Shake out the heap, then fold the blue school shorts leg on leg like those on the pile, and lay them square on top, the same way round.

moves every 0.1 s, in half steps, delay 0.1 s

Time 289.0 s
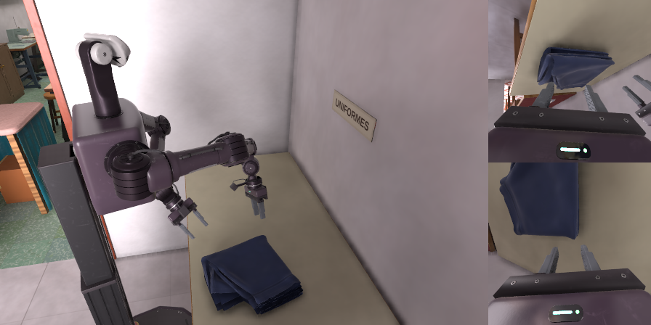C532 R512718498516594470456534583044e487616457 L453717476564569468568468566060e398649574

B474507500
B463510500
B454512500
B446514500
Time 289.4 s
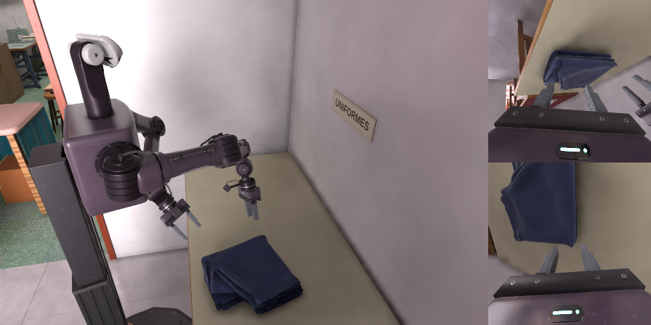C532 R503718496516594470456534583044e477615454 L444717474564570468568468566060e388650572

B442516500
B440517499
B440516499
B443515500
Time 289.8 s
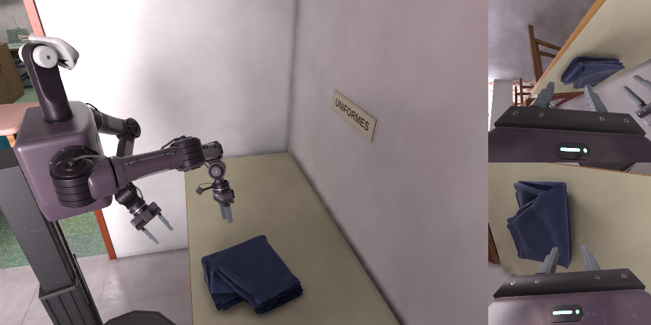C532 R476717491516594470456534583044e451616450 L417717469564569468568468566060e362650567

B449514500
B457512500
B466509500
B477506500
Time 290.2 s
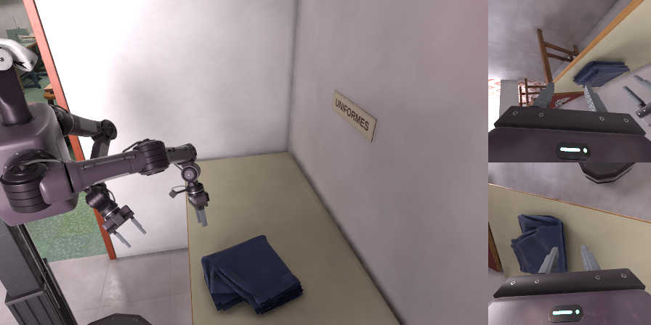C532 R452717487517594470456534583044e427616446 L393717465565569468568468566060e339649563

B489503500
hold
hold
hold
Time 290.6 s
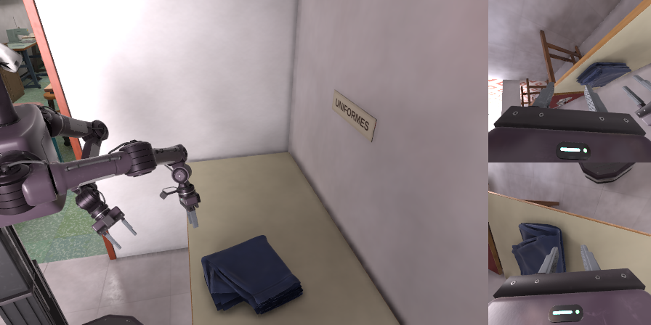C532 R446717486516594470456534583044e421616445 L387717464565569468568468566060e333649562

hold
hold
hold
hold
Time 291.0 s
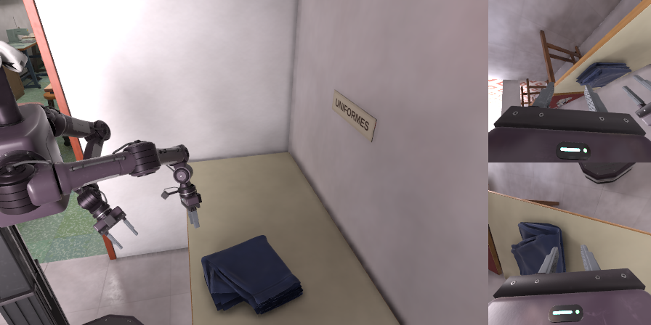C532 R446718486516594470456534583044e421616445 L388717464564569468568468566060e333649562

hold
L501500498
hold
hold
